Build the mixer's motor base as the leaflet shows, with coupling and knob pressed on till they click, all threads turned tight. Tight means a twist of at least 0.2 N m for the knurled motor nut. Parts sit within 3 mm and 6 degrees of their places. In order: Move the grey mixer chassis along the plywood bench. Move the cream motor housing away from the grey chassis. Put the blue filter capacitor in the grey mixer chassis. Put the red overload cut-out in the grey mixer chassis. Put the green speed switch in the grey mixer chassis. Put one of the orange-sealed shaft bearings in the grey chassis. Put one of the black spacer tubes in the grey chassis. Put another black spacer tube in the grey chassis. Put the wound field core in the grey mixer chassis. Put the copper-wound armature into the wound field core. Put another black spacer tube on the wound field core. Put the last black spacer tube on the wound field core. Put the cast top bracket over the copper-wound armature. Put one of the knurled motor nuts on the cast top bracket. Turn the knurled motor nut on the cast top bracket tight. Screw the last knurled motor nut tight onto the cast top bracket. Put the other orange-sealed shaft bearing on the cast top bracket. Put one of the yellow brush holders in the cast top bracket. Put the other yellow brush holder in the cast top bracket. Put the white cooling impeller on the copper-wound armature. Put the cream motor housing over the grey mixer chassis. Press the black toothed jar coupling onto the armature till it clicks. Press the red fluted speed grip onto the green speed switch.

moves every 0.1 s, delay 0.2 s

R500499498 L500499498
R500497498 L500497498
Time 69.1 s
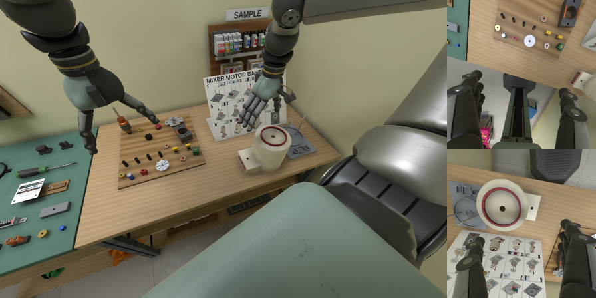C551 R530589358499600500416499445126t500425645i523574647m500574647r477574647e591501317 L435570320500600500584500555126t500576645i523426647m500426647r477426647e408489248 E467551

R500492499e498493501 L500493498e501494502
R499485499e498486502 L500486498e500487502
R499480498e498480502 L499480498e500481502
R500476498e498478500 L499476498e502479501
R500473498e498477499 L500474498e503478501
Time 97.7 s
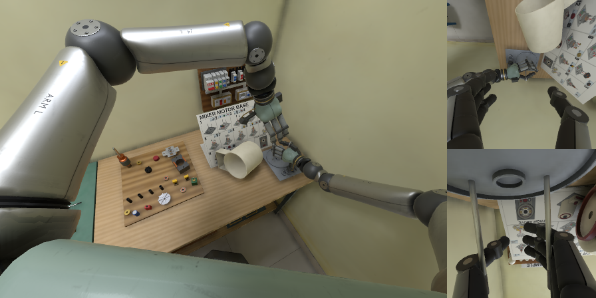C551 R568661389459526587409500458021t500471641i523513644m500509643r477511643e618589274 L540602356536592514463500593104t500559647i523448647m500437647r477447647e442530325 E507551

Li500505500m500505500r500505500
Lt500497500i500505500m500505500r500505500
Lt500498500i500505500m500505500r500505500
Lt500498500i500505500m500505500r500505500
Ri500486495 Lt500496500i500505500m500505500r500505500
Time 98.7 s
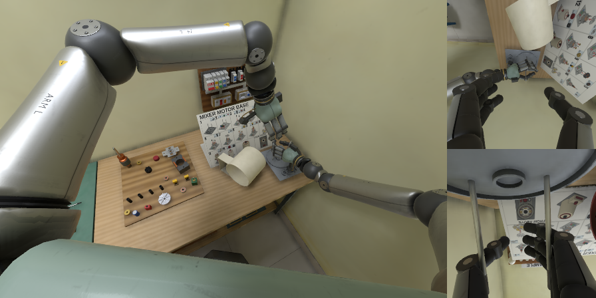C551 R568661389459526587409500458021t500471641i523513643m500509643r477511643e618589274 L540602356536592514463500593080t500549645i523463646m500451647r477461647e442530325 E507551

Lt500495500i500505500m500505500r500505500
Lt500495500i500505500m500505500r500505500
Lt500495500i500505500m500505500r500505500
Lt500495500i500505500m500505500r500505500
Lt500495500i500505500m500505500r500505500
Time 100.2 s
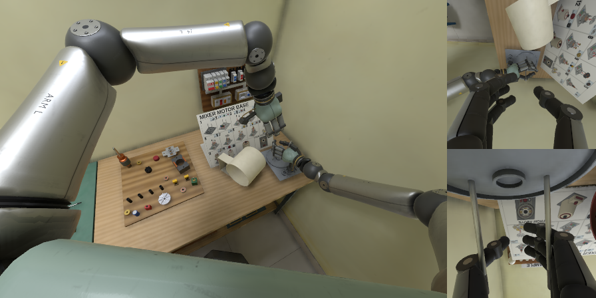C551 R568661389459526587409500458021t500471641i523513643m500509643r477511643e618589274 L540602356536592514463500593040t500530645i523484647m500472647r477485647e442530325 E507551

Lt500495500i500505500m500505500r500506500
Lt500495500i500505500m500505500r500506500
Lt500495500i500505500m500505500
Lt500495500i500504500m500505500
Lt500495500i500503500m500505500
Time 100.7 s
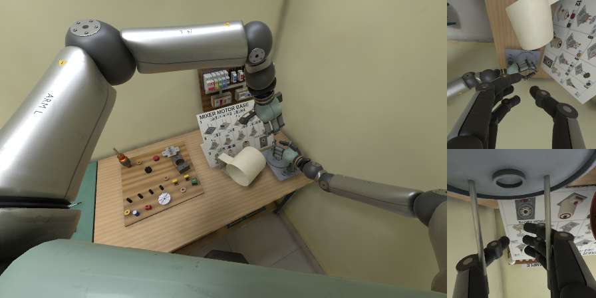C551 R568661389459526587409500458021t500471641i523513643m500509643r477511643e618589274 L540602356536592514463500593025t500523645i523492647m500480647r477493647e442530325 E507551

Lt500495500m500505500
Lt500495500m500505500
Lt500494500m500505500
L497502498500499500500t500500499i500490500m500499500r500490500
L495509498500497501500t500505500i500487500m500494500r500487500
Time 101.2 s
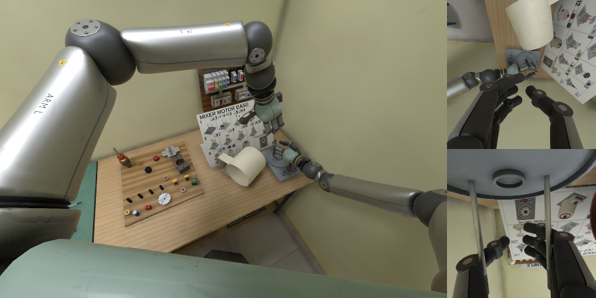C551 R568661389459526587409500458021t500471641i523513643m500509643r477511643e618589274 L540602356536592514463500593011t500516645i523496647m500487647r477496647e442530325 E507551

L492520498499494502500t500509500i500485500m500490500r500485500
L488533497499491503500t500511500i500486500m500489500r500487500
L484542496500488504500t500512500i500487500m500488500r500487500
L482546496500486505500t500512500i500488500m500488500r500488500
L483547496500486505500t500513500i500488500m500488500r500488500
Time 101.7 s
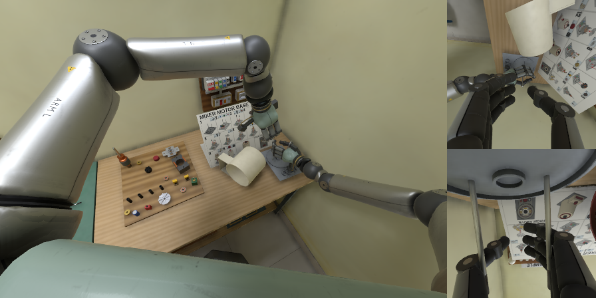C551 R568661389459526587409500458021t500471641i523513643m500509643r477511643e618589274 L537611356532593516455500589023t500521645i523481647m500480647r477481647e442534326 E507551

L483546496500487504500t500513500i500488500m500488500r500488500
L485542497501488504500t500513500i500488500m500488500r500488500e507519501
L486536497501489503500t500512500i500488500m500488500r500488500
L489529497501491503500t500512500i500489500m500489500r500488500
L490523497501493502500t500512500i500489500m500489500r500489500
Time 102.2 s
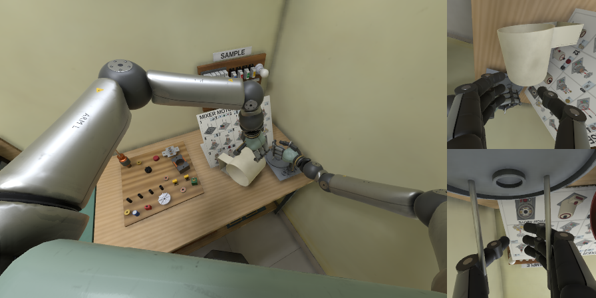C551 R568661389459527587409500458021t500471641i523513643m500509643r477511643e618589274 L528637355519596523435495576058t500538645i523462647m500462647r477462647e445546327 E507551

L493517498501495501500t500513500i500489500m500489500r500489500
L494511498501497501500t500513500i500488500m500488500r500489500
L496505498500498501500t500513499i500488499m500488499r500488499
Lt500513499i500488499m500488499r500488499
Lt500512500i500489500m500489500r500489500
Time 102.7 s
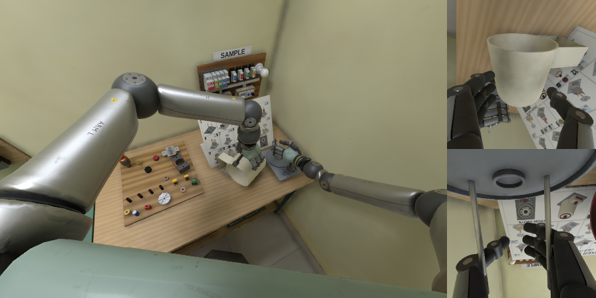C551 R568661389459527587409500458021t500471641i523513643m500509643r477511643e618589274 L524649354512596526426491567093t500556645i523445647m500445647r477445647e447552328 E507551

Lt500509501i500489500m500489500r500489500
Lt500509499i500490498m500490498r500490498
Lt500512496i500490496m500490496r500490496
Lt500514493i500489494m500489494r500489494
Lt500514492i500488493m500488493r500488493
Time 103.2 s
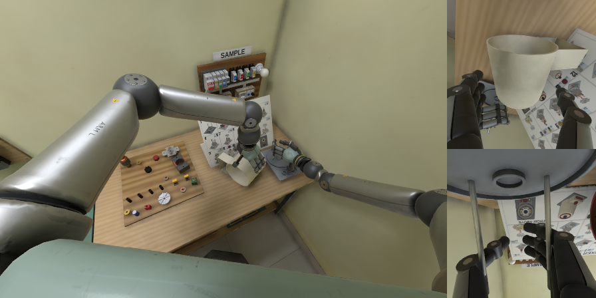C551 R568661389459526587409500458021t500471641i523513643m500509643r477511643e618589274 L524649354512596526426491566126t500572645i523427646m500427646r477427646e447553328 E507551

Lt500514491i500488492m500488492r500488492
Lt500512492i500490493m500490493r500490493
Lt500508494
hold
hold
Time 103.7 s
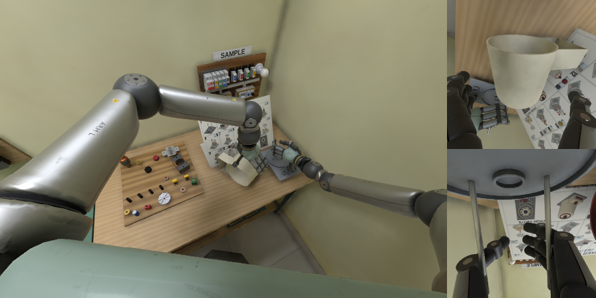C551 R568661389459526587409500458021t500471641i523513643m500509643r477511643e618589274 L524649354512596526426491566126t500590635i523410636m500410636r477410637e447553328 E507551

hold
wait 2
L500506500
L501515502
L503522503
L503524504
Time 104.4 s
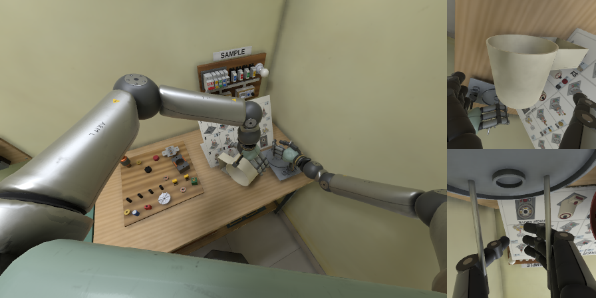C551 R568661389459526587409500458021t500471641i523513643m500509643r477511643e618589274 L524650354512596526426491566126t500594632i523407634m500407634r477407634e447553328 E507551

L502522503
L501518502
L501516503
L500515503
L501514503
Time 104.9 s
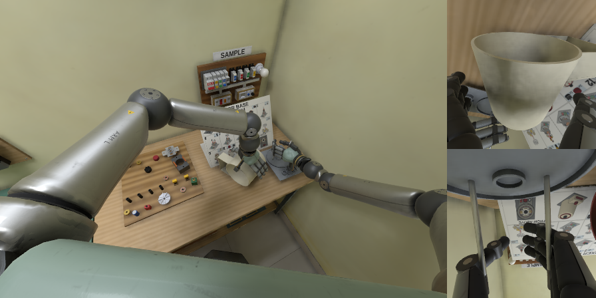C551 R568661389459527587409500458021t500471641i523513643m500509643r477511643e618589274 L526662357511596526426491566126t500594632i523407634m500407634r477407634e451561327 E507551

L501514502
L500511502
L499506501
L499502499
hold
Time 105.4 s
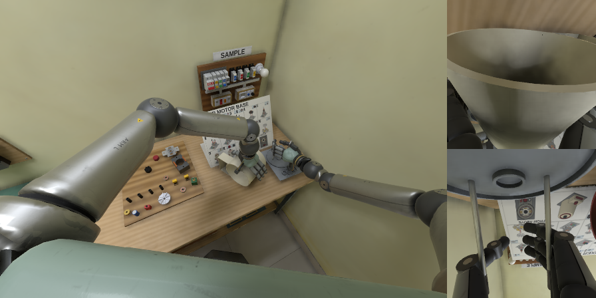C551 R568661389459527587409500458021t500471641i523513643m500509643r477511643e618589274 L527670359511596526426491566126t500595632i523407634m500407634r477407634e454567325 E507551

L499501498t500500499i500502501m500502501r500501500
Li500505504m500505504r500504503
Lt500501499i500499500m500505504r500505503
Lt500503498i500499499m500505504r500505504
Lt500503498m500506504r500505504
